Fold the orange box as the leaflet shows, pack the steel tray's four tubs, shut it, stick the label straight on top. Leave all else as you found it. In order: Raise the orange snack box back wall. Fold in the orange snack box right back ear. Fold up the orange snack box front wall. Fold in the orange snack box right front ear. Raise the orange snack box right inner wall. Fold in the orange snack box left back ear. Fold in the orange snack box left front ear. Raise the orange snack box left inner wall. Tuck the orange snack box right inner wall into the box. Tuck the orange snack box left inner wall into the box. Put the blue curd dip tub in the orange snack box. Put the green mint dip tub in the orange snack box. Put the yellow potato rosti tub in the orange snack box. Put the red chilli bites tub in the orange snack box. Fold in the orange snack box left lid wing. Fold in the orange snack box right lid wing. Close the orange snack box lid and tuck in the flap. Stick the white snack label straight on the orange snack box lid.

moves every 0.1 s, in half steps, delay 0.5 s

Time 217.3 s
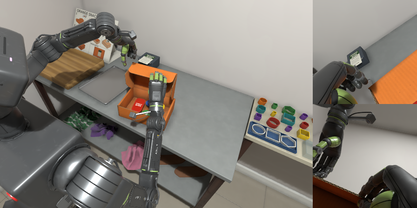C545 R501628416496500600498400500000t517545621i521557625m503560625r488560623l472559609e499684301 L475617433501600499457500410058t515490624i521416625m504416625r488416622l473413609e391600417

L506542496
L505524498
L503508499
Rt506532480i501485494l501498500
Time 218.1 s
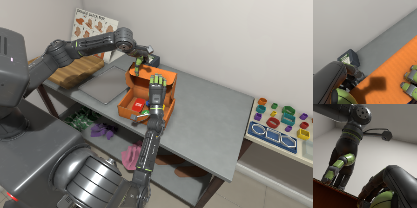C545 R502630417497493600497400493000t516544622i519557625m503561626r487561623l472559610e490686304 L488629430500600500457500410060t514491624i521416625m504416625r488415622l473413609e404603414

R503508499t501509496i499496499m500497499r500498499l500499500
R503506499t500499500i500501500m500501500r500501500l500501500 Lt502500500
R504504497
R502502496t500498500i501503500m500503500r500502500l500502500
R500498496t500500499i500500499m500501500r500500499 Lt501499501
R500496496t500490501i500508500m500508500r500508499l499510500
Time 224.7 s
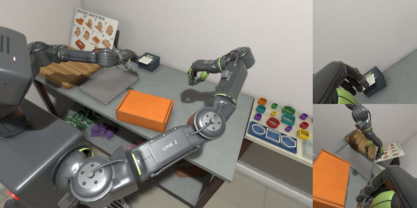C545 R545621400479597512416476548000t515541623i521551625m504549625r487551622l473553609e540602326 L475637455522588541458547422036t515477624i521427625m504424625r488426621l472424609e377608420

L496484571516500490500t500499500i500501500m500501500e518514500
L497492525507500494500t501490498i500506499m500502500e509500500
Lt500500501i500501500m500500501e504500500
Lt500504501i500498500m500502500
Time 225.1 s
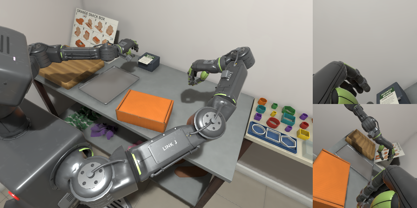C545 R545621400479597512416476548000t515541623i521551625m504549625r487551622l473553609e540602326 L475632480530577556463564432023t516469623i521434625m504428625r488430621l472428609e375610420

hold
hold
hold
R495498497
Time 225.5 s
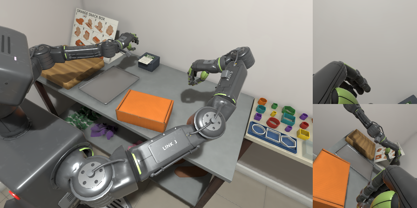C545 R545621400479597512416476548000t515541623i521551625m504549625r487551622l473553609e540602326 L474629493534570563467572439022t515470623i521435625m504431625r488432621l472430609e377612420

R493496497
L496496498
hold
hold
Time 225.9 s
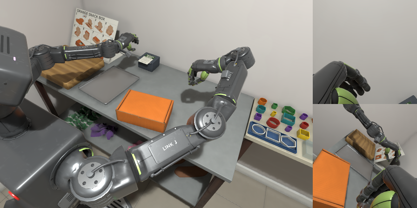C545 R545621400479597512416476548000t515541623i521551625m504549625r487551622l473553609e540602326 L474629492534569563467572439026t515474624i521433625m504432625r488432621l472430609e377612420

hold
R496500498 L498502499
R496512498e496516505 L499512497e504518502
R497530496e497534505 L497528496e504534500
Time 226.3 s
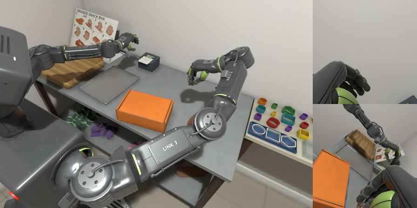C545 R545621400479597512416476548000t515541623i521551625m504549625r487551622l473553609e540602325 L474629492535569563467572439026t515474624i521433625m504432625r488432621l472430609e377612420

R497544496e498544504 L497544496e503544499
R496546498e499544502 L498546499e504546500
R496538498e498538504 L498538499e504540500
R496528498e497530505 L498528499e504532500
R496526498e496528505 L496526498e503530499
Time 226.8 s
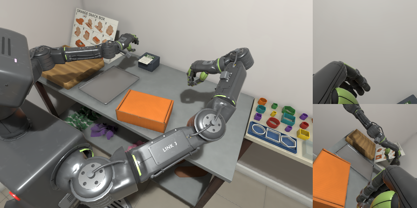C545 R545622400479597512416476548000t515541623i521551625m504549625r487551622l473553609e540603325 L474630493535569563467572439026t515474624i521433625m504432625r488432621l472430609e377614420

R497518496e494524508 L496518498e504526500
hold
hold
hold
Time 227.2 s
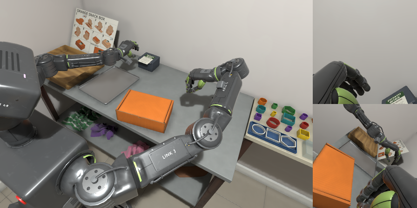C545 R545633400479597512416476548000t515541623i521551625m504549625r487551622l473553609e541612325 L474641492535569563467572439026t515474624i521433625m504432625r488433621l472430609e377623420

hold
hold
L506536507514504493500t500497500r500501500l500502500
L513570515526506488500t500493499i500502500m500501500r500502500
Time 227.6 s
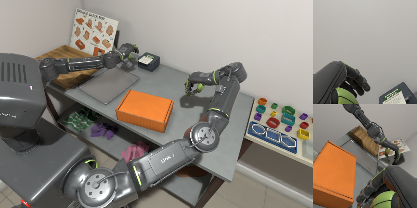C545 R545636400479597512416476548000t515541623i521551625m504549625r487551622l473553609e540617325 L474644492535569563467572439026t515474624i521433625m504432625r488433621l472430609e376628420

L517582521524506487500t500498500i501500500
L516564523521502488500t500495499i500503500m500502500l500501500e540570485
L514556526518500489500t499500500i501500500m499500500
L516548527516500490500t500495499i500503500m500501500
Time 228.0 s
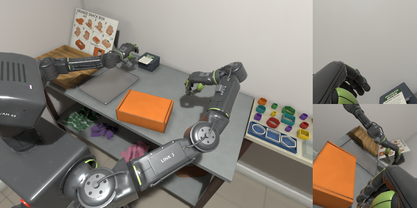C545 R545636400479597512416476548000t515541623i521551625m504549625r487551622l473553609e540617325 L474644493535568564467573440026t515474624i521433625m504432625r488433621l472430609e376627420

L516532527t500500501i500501500
L515516525505500498500t501495499i499503500m500502500
R496498498 L514502526503500499500t500504501i500499500m500501500
L514500526
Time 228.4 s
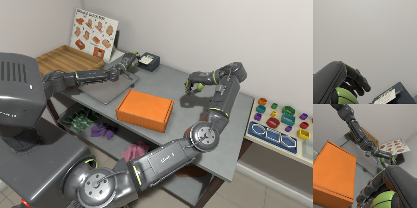C545 R545636400479597512416476548000t515541623i521551625m504549625r487551622l473553609e540617326 L478658497542555572472584453021t515470624i521434625m504433625r488434621l472432609e382644418

hold
L501496503
Lt500501500
Lt500495500i500504500m500505500r500504500l500506500
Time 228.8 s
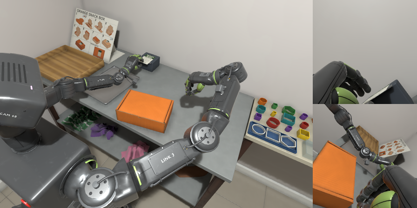C545 R545636400479597512416476548000t515541623i521551625m504549625r487551622l473553609e540617325 L482666504545547576476588460016t515467624i521436625m504435625r488434621l472432609e393650414

hold
Lt500495500i500504500m500505500r500504500l500506500
Lt500495500i500504500m500505500r500504500l500506500
Lt500495500i500504500m500505500r500504500l500506500
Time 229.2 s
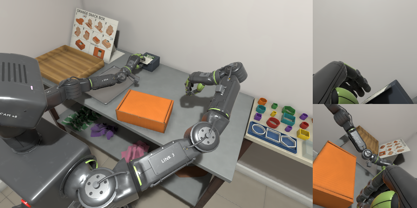C545 R545636400479597512416476548000t515541623i521551625m504549625r487551622l473553609e540617325 L484666508545547576476588460020t515470624i521435625m504435625r488434621l472432609e401649412

Lt500495500i500504500m500505500r500504500l500506500
Lt500495500i500504500m500505500r500504500l500505500
Lt500495500i500504500m500505500r500504500
Lt500499500i500505500m500500499r500504500
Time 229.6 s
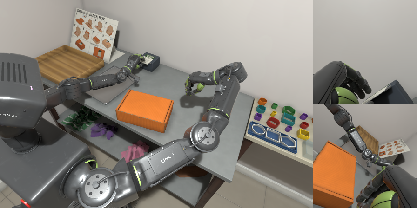C545 R545636400479597512416476548000t515541623i521551625m504549625r487551622l473553609e540617325 L484666508545547576476588460010t515465625i521439625m504440625r488439621l472439610e401649412

Li500505500m500499499r500505500
Lt500493497i500501499m500503499r500506500l500503500
Lt501486495i499503498m500505499
Lt501482493i499505497m500506498r500502499
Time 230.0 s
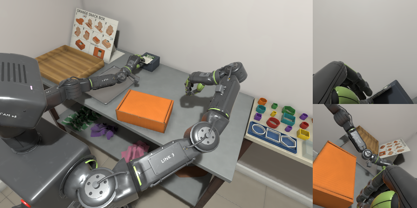C545 R545636400479597512416476548000t515541623i521551625m504549625r487551622l473553609e540617325 L484666508545547576476588460001t515461625i521444625m504446626r488444621l472446610e401649412

Lr500503499
hold
Lt502484494r501503499
Lr501504498
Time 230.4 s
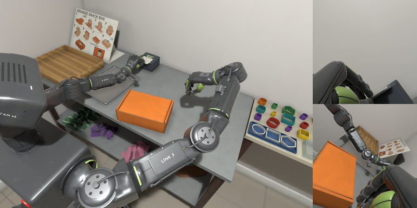C545 R545636400479597512416476548000t515541623i521551625m504549625r487551622l473553609e540617326 L484666508545547576476588460000t515461625i521447625m504447625r487449622l472448610e401649412

hold
hold
L494498495
hold
hold
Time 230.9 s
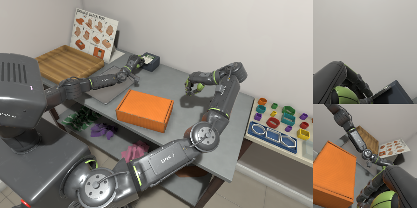C545 R545636400479597512416476548000t515541623i521551625m504549625r487551622l473553609e540617326 L485666508545547576476588460000t515459624i521447625m503447625r487449622l472450610e401649412

hold
L491484491
L490470489
L487462485t501486495m501506497r501503499
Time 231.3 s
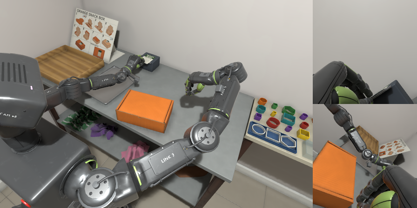C545 R545636400479597512416476548000t515541623i521551625m504549625r487551622l473553609e540617326 L484666508545547576476588460000t515459624i521447625m503447625r487449622l472450610e401649412

L489458486
L492450485e473478511
L492442485e473474511
L490440484e473472511
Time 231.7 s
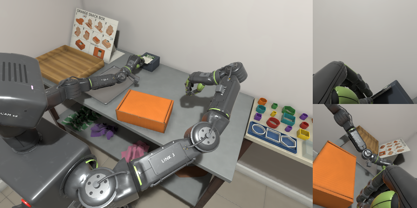C545 R545636400479597512416476548000t515541623i521551625m504549625r487551622l473553609e541617325 L484665508545547576476588460000t515458624i521447625m503447625r487450622l472450610e399649413

L487442476e470472512
L481446445500496500500
L473456412500492500500t500488495i500507497
L469464395500490500500e441490503
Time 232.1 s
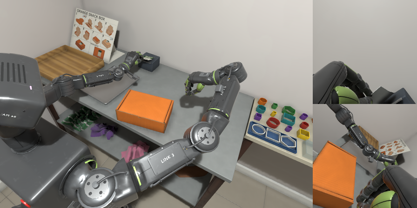C545 R544636400479597512416476548000t515541623i521551625m504549625r487551622l473553609e540617325 L482657505545547576476588460000t515457624i521446625m504448625r488453621l472450610e392646415

L468466393500488500500e457490502
L471464392500488500500e469492501
L470464393500490500500e482492500
L470460393500490500500e491492500
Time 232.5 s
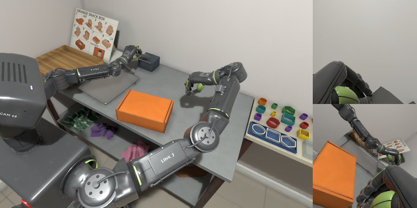C545 R545636400479597512416476548000t515541623i521551625m504549625r487551622l473553609e540617325 L480645498544547577477588459000t515457624i521446625m504448625r488453621l472450610e383641418

L470462393500490500500e502492501
L470462393500488500500e510492502
L472462394500488500500e525488503
L482468397501488498500e543494502
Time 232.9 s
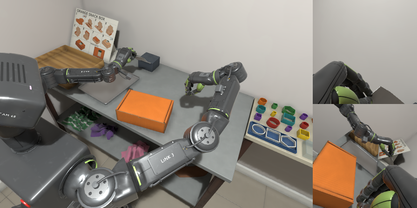C545 R545636400479597512416476548000t515541623i521551625m504549625r487551622l473553609e540617326 L473637476537547580480588458000t515457624i521446625m504448625r488453621l472450610e372639419

L495478401501490498500e564496499
L514490407500492500500e582500494
L532502411500494500500e593502490
L552518416e606528477
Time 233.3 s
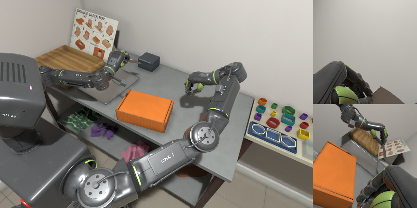C545 R545636400479597512416476548000t515541623i521551625m504549625r487551622l473553609e540617326 L466630453531547583483588456000t515457624i521446625m504448625r488453621l472450610e371637419

L567528423t500489496m501506497e608576458
L576534427e605594441
L579538431e595576434
L579538429e588560429
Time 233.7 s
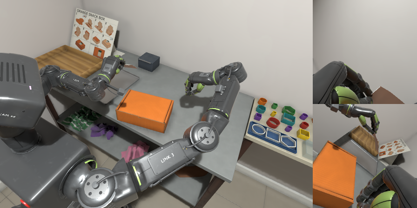C545 R545636400479597512416476548000t515541623i521551625m504549625r487551622l473553609e540617326 L465625432525547585486588455000t515457624i521446625m504448625r488453621l472450610e383636419

L573534433
L544520459
L513506486
hold
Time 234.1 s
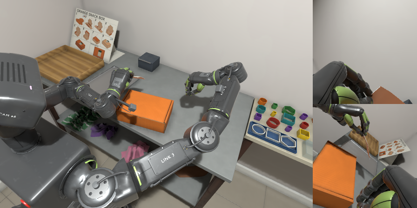C545 R545636400479597512416476548000t515541623i521551625m504549625r487551622l473553609e540617326 L478631415524547585486588455000t516458624i521446625m505448625r488453621l472450610e406648410

L496498500
L496500498
L497516496
L495536496500502500500
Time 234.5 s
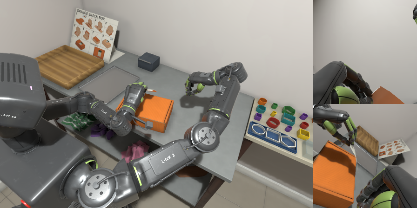C545 R545636400479597512416476548000t515541623i521551625m504549625r487551622l473553609e540617326 L493638402524547585487588455000t516458624i521446625m505448625r488453621l472450610e421657398

L495544497
R488500501500498500500 L493544497
R453510516499492497500 L493542490
R413520530497486492500 L494540484
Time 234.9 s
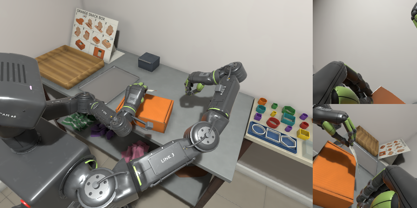C545 R544636400479597512416476548000t515541623i521551625m504549625r487551622l473553609e540617326 L493638402524547585487588455000t516458624i521446625m505448625r488453621l472450610e421657398

R392526538495484491500 L491540481e491542476
R390528537497482492500 L490536480498500499500m500507496e490548469
R394532534497482492500 L491530481490500502500e495536473
R400532531497486492500 L495520487484500506500
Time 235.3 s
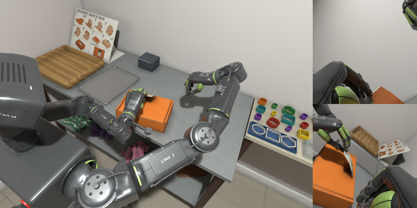C545 R544636400479597512415476548000t515541623i521551625m504549625r487551622l473553609e540617326 L493647401525547585486588455000t516458624i521446625m505448625r488453621l472450610e418662396

R410538522497492496500 L497512492477500507500
R423542513500496500500 L497506496470500508500
R431546505 L498504499467500509500
R438548504 L497502501470500508500
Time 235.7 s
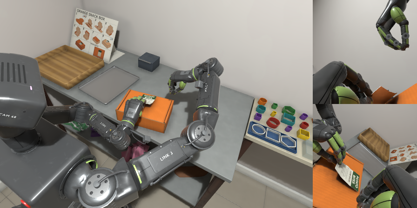C545 R524642407484598507409482538000t515541623i521551625m504549625r487551622l473553609e538621330 L491656397525547584486588455000t516458624i521446625m505448625r488453621l472450610e416671392

R459542503 L496500500480500504500
R480534500 L496500500492500503500i499505498m500505497
R495530497
R496530498 L498500499
